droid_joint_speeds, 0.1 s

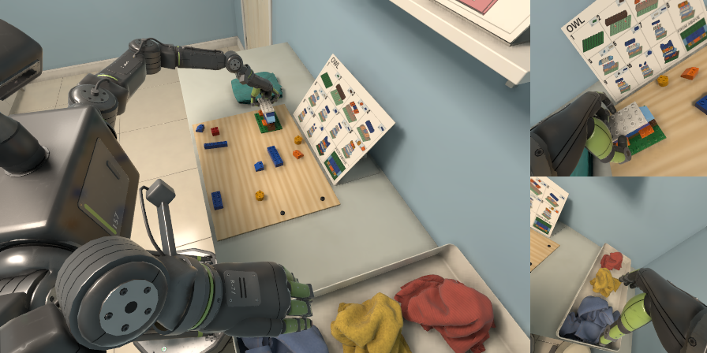R joints 3 124 27 128 -74 64 -128, 370 -261 414, 0 0 -100, 100 0 0, 96, tips 15 -12 123, 21 106 124, 4 106 125, -13 107 122, -28 104 102. L joints 59 78 -75 71 102 -37 -8, 503 550 99, 2 -13 -99, -100 -9 -1, 28, tips 17 -18 107, 16 -78 108, 6 -45 63, -10 -43 56, -22 -42 51. Torso joints 436. Base. Camera 377 -349 820, 7 59 -80, 99 -16 -3

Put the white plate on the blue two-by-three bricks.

[0.00, 0.00, 0.00, 0.00, 0.00, 0.00, 0.00, 0.00, 0.000, 0.000, 0.000, 0.000, 0.000, 0.000, 0.000, 0.000, 0.000, 0.000, 0.000, 0.000, 0.000, 0.000, 0.000, -0.01, 0.00, 0.00, 0.01, -0.01, 0.01, 0.01, 0.57, 0.000, 0.045, 0.064, 0.004, -0.055, 0.071, 0.000, 0.005, 0.030, 0.001, 0.016, 0.021, -0.005, 0.005, 0.022, 0.000, 0.000, 0.000, 0.00]
